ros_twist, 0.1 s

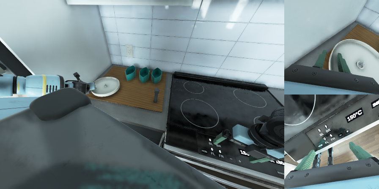R 380 -206 1015, 0 0 -100, 0 -100 0, 110. L 353 667 975, 54 62 -57, 76 -65 1, 36. Base. Head 32 45. Camera 93 43 1437, 60 37 -71, 53 -85 0

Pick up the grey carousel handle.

right_twist: {linear: {x: 0.000, y: 0.000, z: 0.000}, angular: {x: 0.00, y: 0.00, z: 0.00}}
right_gripper: {position: 0.110}
left_twist: {linear: {x: 0.000, y: -0.013, z: 0.200}, angular: {x: -0.01, y: 0.00, z: 0.09}}
left_gripper: {position: 0.060}
cmd_vel: {linear: {x: 0.000, y: 0.000}, angular: {z: 0.00}}
head: {pan: 0.00, tilt: 0.00}
